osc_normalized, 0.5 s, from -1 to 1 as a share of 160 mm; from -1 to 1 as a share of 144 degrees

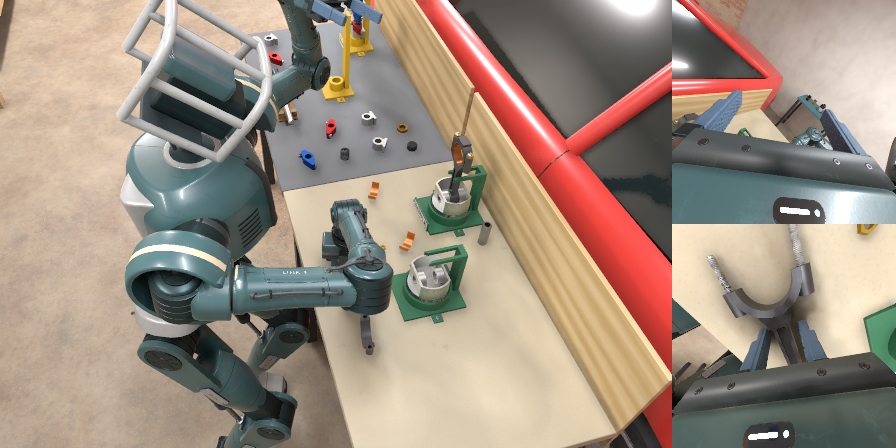R 300 100 16, 0 -1 -100, 100 4 0, 40. L 302 294 582, 79 -60 -7, -54 -76 37, 110. Base. Camera 344 -733 1170, -5 65 -76, 100 9 0

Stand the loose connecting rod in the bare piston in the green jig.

[-0.001, 0.001, -0.004, -0.001, 0.001, 0.000, 1.00, 0.000, 0.000, 0.000, 0.000, 0.000, 0.000, -1.00, 0.000, 0.000, 0.000]
